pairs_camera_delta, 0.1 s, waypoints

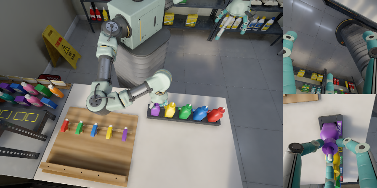R 88 55 789, 1 48 87, 68 -64 35, 30, tips 0 -23 146, 20 12 146, -20 11 146. L 430 -330 705, 1 48 88, -69 64 -34, 142, tips 0 82 147, 71 -41 147, -71 -41 147. Base. Camera 879, -1 -48 -88

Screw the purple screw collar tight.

R: position x=+0 y=+0 z=-1 rotation rx=+0.0 ry=+0.2 rz=+0.3 grip=-15 thumb thumb_x=+0 thumb_y=+7 thumb_z=-3 index index_x=-10 index_y=-6 index_z=-4 middle middle_x=+9 middle_y=-5 middle_z=-4 | L: position x=+1 y=+0 z=+0 rotation rx=-0.1 ry=+0.0 rz=+0.0 | base forward=+0 left=+0 turn_left=+0.0
